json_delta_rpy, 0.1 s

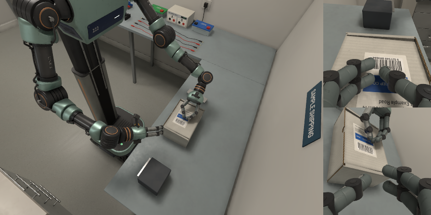R 525 -183 172, 52 76 -38, 70 -12 70, 14, tips 0 -16 145, 12 15 147, -12 15 146. L 598 -6 117, 2 -87 -50, -100 -3 0, 4, tips 0 11 145, 12 -10 147, -12 -10 147. Base. Camera 689 -538 882, -25 54 -81, 86 51 7

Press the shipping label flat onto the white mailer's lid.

{"right": {"position": {"x": -3.9, "y": -2.6, "z": 0.5}, "rotation": {"roll": 1.0, "pitch": 2.2, "yaw": -3.5}}, "left": {"position": {"x": -0.7, "y": -0.4, "z": -0.9}}}
